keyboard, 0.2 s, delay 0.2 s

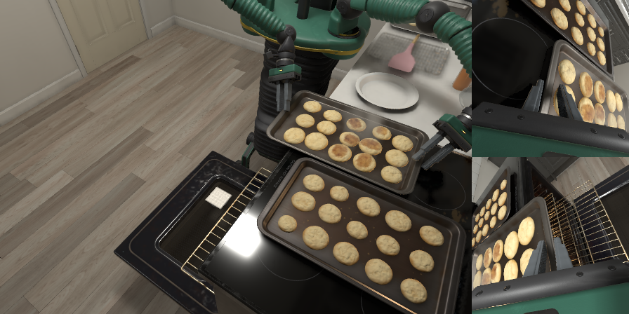R 163 714 855, -5 65 -76, -72 50 47, 17. L 553 712 602, -67 66 -35, -73 -50 46, 28. Base. Camera 1330, -1 75 66, 100 1 0

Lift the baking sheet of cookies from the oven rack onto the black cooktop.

R> x17 L> d13 r15 w6
